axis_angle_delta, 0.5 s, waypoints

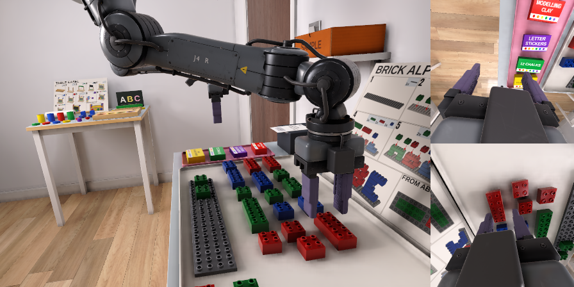R 495 -409 816, 0 0 -100, -99 -13 0, 44. L 320 140 881, 0 0 -100, 0 -100 0, 94. Base. Camera 323 -821 1062, -2 96 -28, 100 0 -7

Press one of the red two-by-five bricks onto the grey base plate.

right position: 1.1 -0.8 -0.7; rotation: 0.33 -0.11 -0.94 1.0
left position: -0.1 0.0 0.0; rotation: 0.00 1.00 -0.02 0.1
base: 0.0 0.0 0.0
